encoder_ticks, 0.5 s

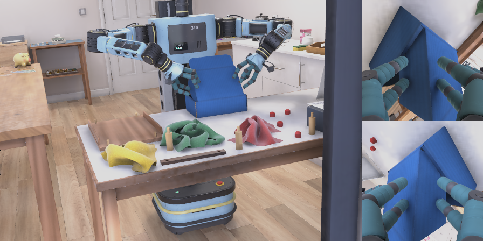R joints 95 56 -103 100 -49 53 -26, 488 -106 123, 1 71 -71, -60 -56 -57, 40, tips 19 -28 131, 19 28 131, -19 28 131, -19 -29 131. L joints 84 56 -89 97 -56 60 -25, 492 111 123, -1 -71 -71, 58 -58 57, 40, tips 19 28 131, 19 -28 131, -19 -29 131, -19 29 131. Torso joints 589. Base. Camera 2155 -608 491, -93 25 -28, 28 96 -7
3131,2687,876,3187,1486,2650,1752,40,19,-28,131,19,28,131,-19,28,131,-19,-29,131,3000,2684,1040,3156,1416,2729,1761,40,19,28,131,19,-28,131,-19,-29,131,-19,29,131,589,0,0,2048

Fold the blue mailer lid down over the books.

3086,2705,887,3207,1462,2629,1612,40,19,-28,131,19,28,131,-19,28,131,-19,-26,131,2958,2700,1048,3177,1395,2708,1620,40,19,28,131,19,-28,131,-19,-28,132,-19,26,130,589,0,0,2048
